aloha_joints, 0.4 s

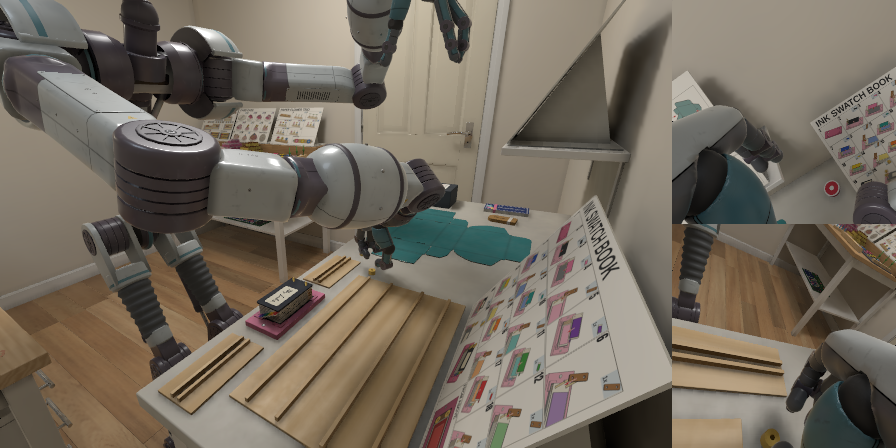R joints 93 7 -91 74 111 -78 -89, 589 199 30, -1 0 -100, -87 50 1, 19, tips 24 31 133, 25 85 135, 9 54 93. L joints 102 53 -46 118 68 -105 51, 660 240 496, 0 0 -100, -100 0 0, 119, tips 22 14 152, 30 -130 154, 6 -130 154. Torso joints 483. Base. Camera 906 -455 412, -51 78 -36, 84 54 -2
[1.788, 0.917, -0.797, 2.052, 1.182, -1.833, 0.896, 1.00, 0.022, 0.014, 0.152, 0.030, -0.130, 0.154, 0.006, -0.130, 0.154, 1.626, 0.118, -1.596, 1.284, 1.929, -1.362, -1.549, 0.16, 0.024, 0.031, 0.133, 0.025, 0.085, 0.135, 0.009, 0.054, 0.093, 0.483, 0.000, 0.000, 0.000]

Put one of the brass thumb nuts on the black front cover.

[1.788, 0.917, -0.797, 2.052, 1.182, -1.833, 0.896, 1.00, 0.022, 0.014, 0.152, 0.030, -0.130, 0.154, 0.006, -0.130, 0.154, 1.612, 0.119, -1.599, 1.275, 1.915, -1.355, -1.557, 0.15, 0.024, 0.031, 0.133, 0.025, 0.085, 0.135, 0.009, 0.054, 0.094, 0.483, 0.000, 0.000, 0.000]
